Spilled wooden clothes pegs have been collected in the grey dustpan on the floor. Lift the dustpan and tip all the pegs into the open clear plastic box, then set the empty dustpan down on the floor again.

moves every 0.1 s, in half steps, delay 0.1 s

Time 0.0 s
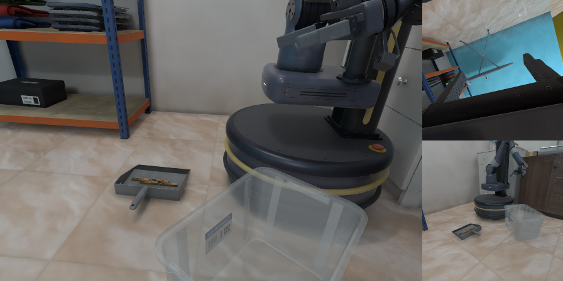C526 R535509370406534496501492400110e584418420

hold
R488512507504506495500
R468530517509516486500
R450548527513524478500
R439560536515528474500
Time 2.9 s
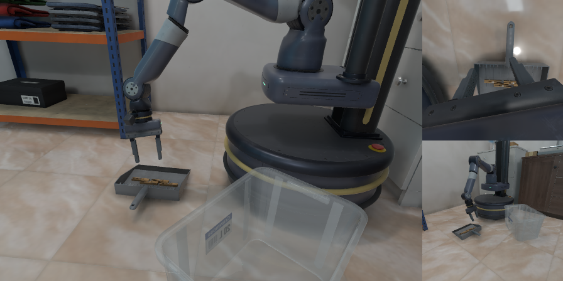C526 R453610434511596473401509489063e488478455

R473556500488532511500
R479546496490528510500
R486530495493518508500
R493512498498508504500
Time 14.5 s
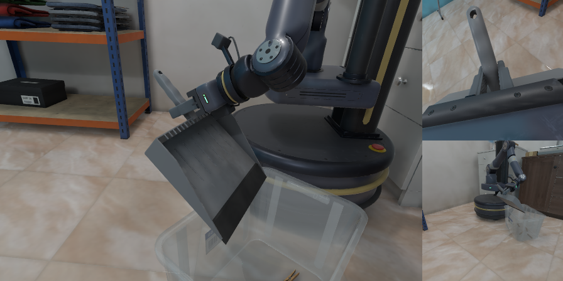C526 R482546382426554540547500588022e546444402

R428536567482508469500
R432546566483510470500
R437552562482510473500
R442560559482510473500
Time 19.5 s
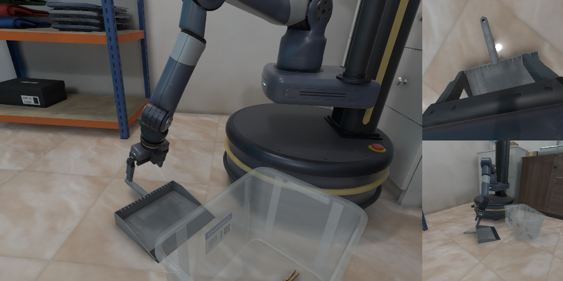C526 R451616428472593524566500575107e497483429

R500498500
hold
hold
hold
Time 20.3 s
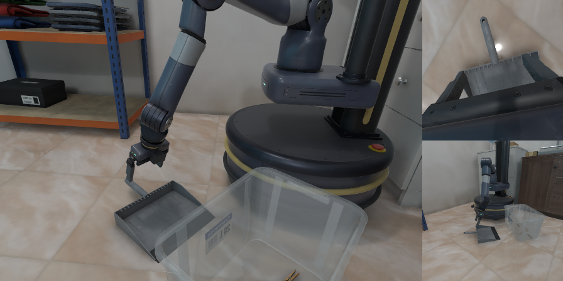C526 R451616428473593524566500575107e497483429

done
